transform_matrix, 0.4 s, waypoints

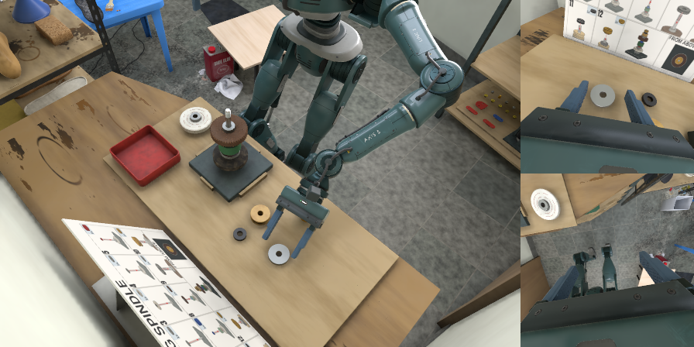R 369 -194 260, 0 0 -100, 0 -100 0, 110. L 659 413 49, 86 9 -50, 11 -99 0, 66. Base. Camera 975 597 857, -44 -35 -83, -66 75 3
right matrix: 1.000 0.000 0.000 0.369 0.000 -1.000 0.000 -0.194 0.000 0.000 -1.000 0.260; gripper: 0.110
left matrix: 0.499 0.105 0.860 0.659 0.049 -0.994 0.093 0.413 0.865 -0.004 -0.502 0.049; gripper: 0.066
base: 0.000 0.000 0.000

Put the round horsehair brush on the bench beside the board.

right matrix: 1.000 0.000 0.000 0.368 0.000 -1.000 0.000 -0.194 0.000 0.000 -1.000 0.261
left matrix: 0.501 0.006 0.865 0.574 -0.001 -1.000 0.008 0.317 0.865 -0.005 -0.501 0.146; gripper: 0.052
